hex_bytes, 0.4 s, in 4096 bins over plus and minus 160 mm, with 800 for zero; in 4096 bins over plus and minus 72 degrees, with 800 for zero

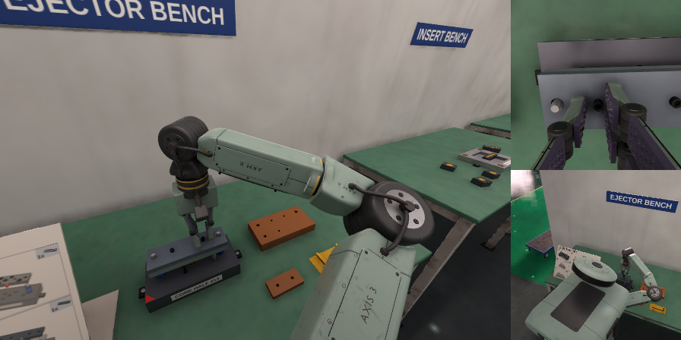R -127 368 333, 0 100 0, -92 0 -40, 17. Base. Camera 495, 0 49 87, 100 0 0

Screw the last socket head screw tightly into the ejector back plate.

8007FF7FB8008035BDF10800800800
